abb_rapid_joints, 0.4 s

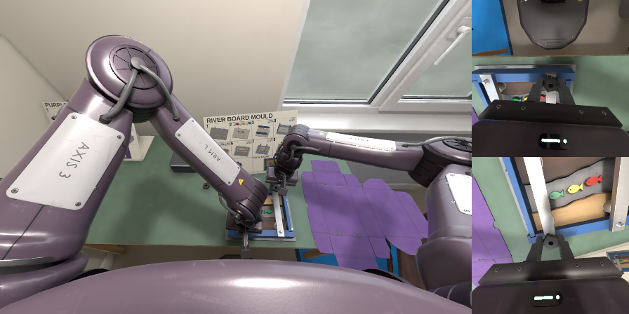R joints 80 42 -100 103 -75 -11 158, 435 -172 84, 0 0 -100, 15 99 0, 31. L joints 110 -12 -130 117 -43 0 -156, 269 -28 85, 0 0 -100, 12 99 0, 31. Torso joints 750. Base. Head 0 52. Camera 131 -2 694, 61 0 -79, 0 -100 0
T_ROB_R: MoveAbsJ [79.8,42.4,-100.4,103.0,-74.5,-11.5,158.2], vmax, fine, tool0;
T_ROB_R: g_MoveTo 30.6;
T_ROB_L: MoveAbsJ [110.2,-11.5,-129.7,117.0,-42.6,0.2,-155.6], vmax, fine, tool0;
T_ROB_L: g_MoveTo 30.8;
Set_torso [750.1];
Set_base [0.0,0.0,0.0];
Set_head [0.0,52.1];

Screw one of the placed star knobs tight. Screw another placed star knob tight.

T_ROB_R: MoveAbsJ [79.7,42.5,-100.4,103.2,-74.6,-11.4,158.1], vmax, fine, tool0;
T_ROB_R: g_MoveTo 45.6;
T_ROB_L: MoveAbsJ [110.2,-11.5,-129.8,116.8,-42.6,0.3,-155.6], vmax, fine, tool0;
T_ROB_L: g_MoveTo 45.8;
